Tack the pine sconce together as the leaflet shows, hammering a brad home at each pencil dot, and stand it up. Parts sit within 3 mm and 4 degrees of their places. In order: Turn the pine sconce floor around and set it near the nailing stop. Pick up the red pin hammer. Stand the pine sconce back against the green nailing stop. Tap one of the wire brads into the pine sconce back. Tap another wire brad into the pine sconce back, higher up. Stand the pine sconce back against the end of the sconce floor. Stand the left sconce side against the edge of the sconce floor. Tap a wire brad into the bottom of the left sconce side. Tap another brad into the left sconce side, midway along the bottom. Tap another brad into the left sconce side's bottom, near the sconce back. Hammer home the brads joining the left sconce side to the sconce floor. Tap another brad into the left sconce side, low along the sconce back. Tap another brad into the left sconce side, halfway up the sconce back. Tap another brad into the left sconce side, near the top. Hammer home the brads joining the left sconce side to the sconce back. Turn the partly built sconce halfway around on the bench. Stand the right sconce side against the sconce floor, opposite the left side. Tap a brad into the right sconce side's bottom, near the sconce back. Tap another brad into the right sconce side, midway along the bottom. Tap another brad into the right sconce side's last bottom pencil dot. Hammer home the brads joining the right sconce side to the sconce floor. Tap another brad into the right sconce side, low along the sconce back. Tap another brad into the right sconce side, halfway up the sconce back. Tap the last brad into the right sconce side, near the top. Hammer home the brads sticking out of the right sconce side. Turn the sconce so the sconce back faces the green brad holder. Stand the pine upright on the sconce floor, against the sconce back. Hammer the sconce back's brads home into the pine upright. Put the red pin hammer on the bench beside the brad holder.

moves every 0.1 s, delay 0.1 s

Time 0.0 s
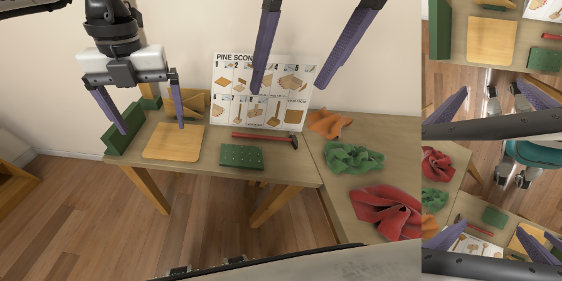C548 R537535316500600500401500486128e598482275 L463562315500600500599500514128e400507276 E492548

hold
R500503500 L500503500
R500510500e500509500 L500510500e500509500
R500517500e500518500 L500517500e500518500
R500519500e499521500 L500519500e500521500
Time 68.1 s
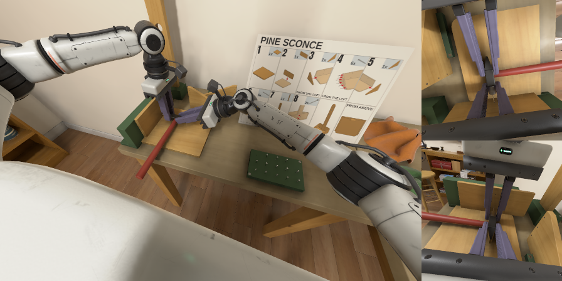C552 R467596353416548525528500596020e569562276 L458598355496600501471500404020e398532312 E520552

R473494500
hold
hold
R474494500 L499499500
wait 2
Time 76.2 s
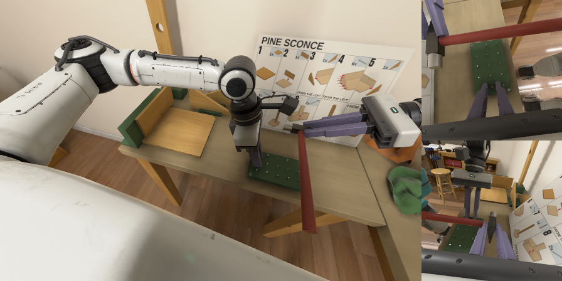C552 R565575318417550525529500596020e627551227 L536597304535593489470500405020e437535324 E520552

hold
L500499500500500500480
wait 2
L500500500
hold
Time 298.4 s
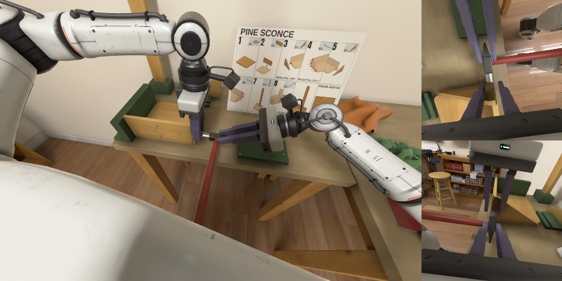C552 R506589322413546516518500598020e606570250 L489589325497600500481500402034e415521319 E520552

R492498500
R493498499
L503501500
L508502499
L512503498
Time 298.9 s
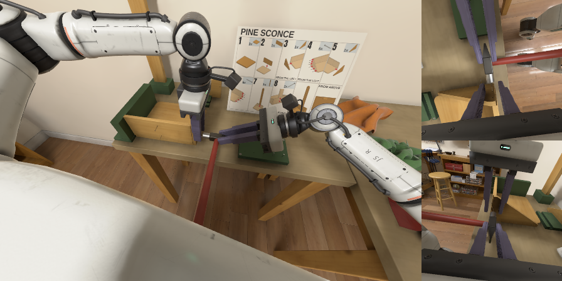C552 R506589322413546516518500598020e606571250 L490589325497600500481499402034e416522319 E520552

L513502498
L512502498
L509503498
L505502499
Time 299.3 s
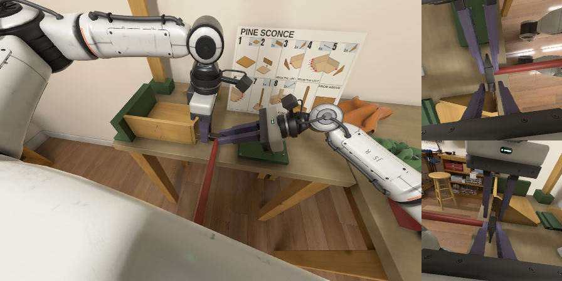C552 R506589322413546516518500598020e606571250 L495590324497600500481499402034e422522321 E520552

hold
L499500500500500500500
L499500499500500500466
hold
hold
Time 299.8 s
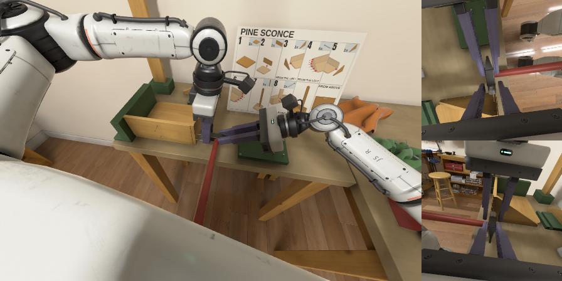C552 R506589322413546516518500598020e606571250 L496591323497600500481499402034e423522321 E520552

hold
hold
R493498500
hold
L499500500500500500500
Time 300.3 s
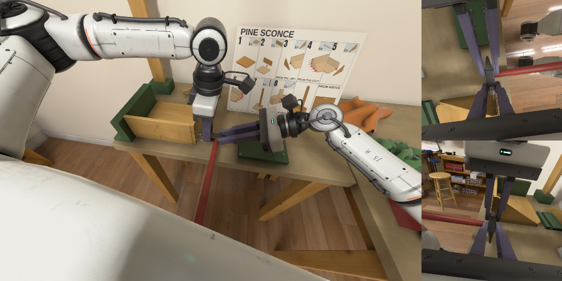C552 R506589322413546516518500598020e606571250 L496591323497600500481500402021e423522321 E520552

R493498500500500501500
hold
hold
R492498500 L499501500
R490498500 L498501501
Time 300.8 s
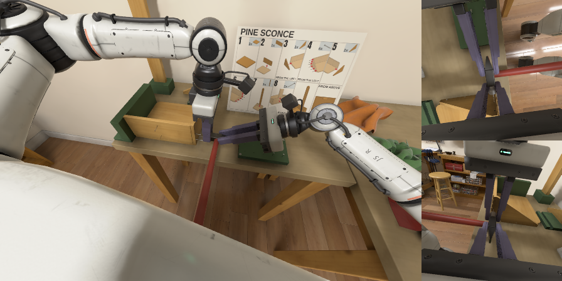C552 R506589322413546516518500598020e606570250 L496591323497600501481500402021e423522321 E520552

R488498500500499502500
R487498500
L497500500
R487497500500500502500
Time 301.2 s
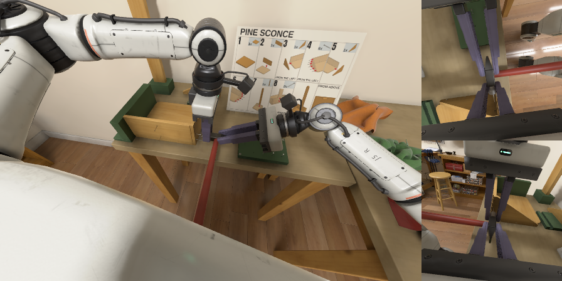C552 R506589322413546516518500598020e606571250 L496591324497600501481500402021e422522321 E520552

hold
hold
R485498500500500503500
R483498500
R481497500
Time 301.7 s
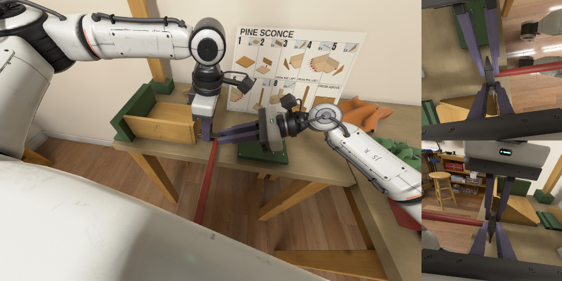C552 R505589322413546516518500598020e605571250 L496591324496600501481500402021e422522321 E520552

R478497500500499504500 L497500500
hold
R478496500
L498500500
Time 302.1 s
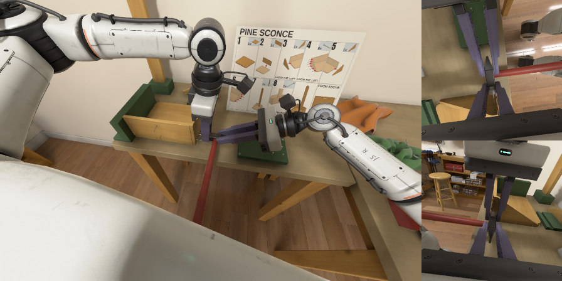C552 R505589322412546516518500598020e605571250 L495591324496600501481500402021e422522321 E520552

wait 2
R477496500
R475496500 L497501500
R474496500
R473496499500500505500
L497500500
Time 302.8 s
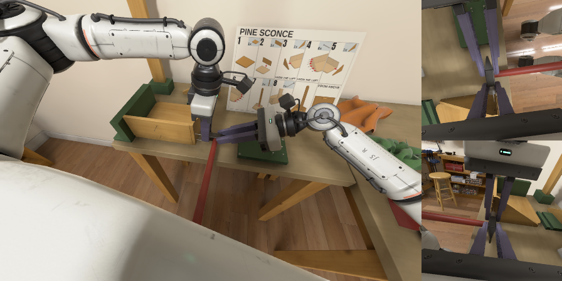C552 R505589322413546516518500598020e604571251 L495591324496600501481500402020e421522321 E520552

hold
R473496500
hold
hold
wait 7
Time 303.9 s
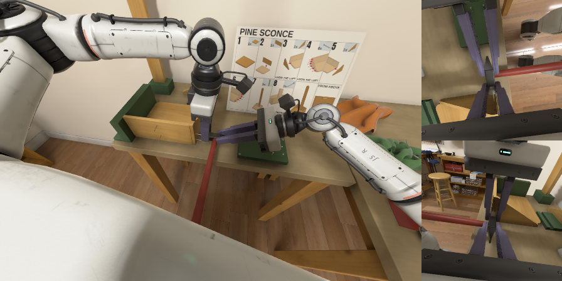C552 R504589322412545516518501598020e604571250 L495591324496600501481500402020e421522321 E520552

L497500500
hold
hold
hold
hold
hold
hold
hold
R473496499
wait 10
L497500500
hold
hold
hold
hold
hold
R480496499500499503500
R486497499
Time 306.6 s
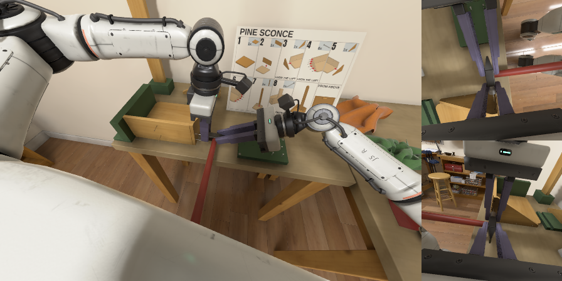C552 R504589322412546516518500598020e604571251 L494591324496600501481500402020e421522321 E520552

R493498499500499502500
R499498499500499501500 L497501500500500500515
R502499499 L497501500
R505499498 L497501500
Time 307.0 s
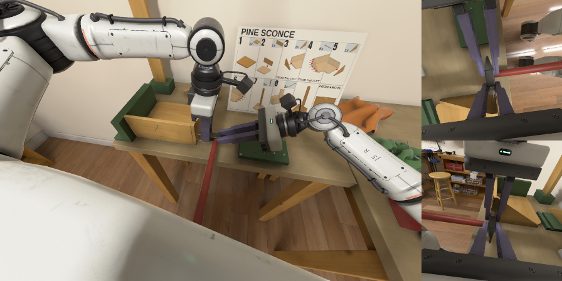C552 R505589322413546516518500598020e606570250 L496591324497600501481500402020e422522321 E520552

R506499499499500500500 L498501501
R505499499 L500500501
L501500500
hold
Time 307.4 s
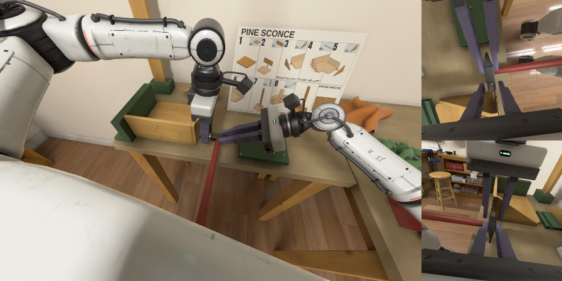C552 R507589321413546516518500598020e607570249 L496591324497600501481500402036e422522321 E520552

R499499500 L499500500
hold
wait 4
L501500500
hold
